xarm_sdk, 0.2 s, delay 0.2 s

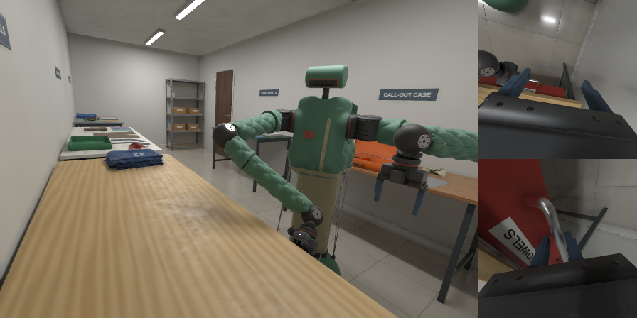R 740 92 697, 71 -3 -71, -66 35 -67, 30. L 645 346 986, 0 0 -100, 47 88 0, 100. Base. Camera 1466 209 1264, -86 -45 -24, -48 88 6
right.set_servo_cartesian([740.4, 91.9, 697.5, -136.6, 13.1, -105.8])
right.set_gripper_position(231)
left.set_servo_cartesian([645.3, 346.1, 985.8, -179.9, 0.3, 151.9])
left.set_gripper_position(769)
base.move(0.0, 0.0, 0.0)

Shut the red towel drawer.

right.set_servo_cartesian([714.9, 92.7, 721.0, -136.6, 12.8, -105.4])
left.set_servo_cartesian([644.6, 346.7, 986.0, -179.9, 0.4, 151.9])
